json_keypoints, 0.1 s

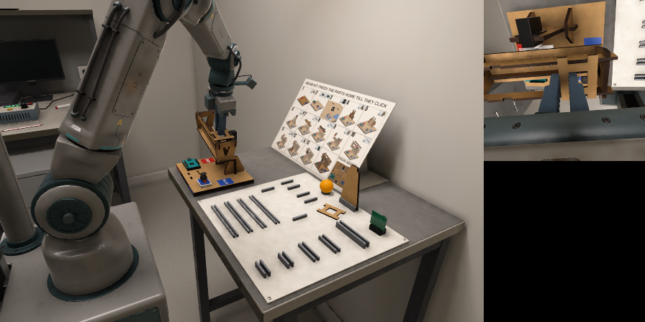R 447 296 1046, 1 21 -98, -2 -98 -21, 11. Base. Camera 123 -554 1370, 38 82 -43, 90 -43 -1
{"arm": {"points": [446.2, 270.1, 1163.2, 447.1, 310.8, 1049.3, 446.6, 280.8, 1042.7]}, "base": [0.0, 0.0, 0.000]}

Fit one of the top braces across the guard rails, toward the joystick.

{"arm": {"points": [446.3, 270.1, 1163.0, 447.3, 318.3, 1050.7, 446.5, 273.6, 1040.9]}}
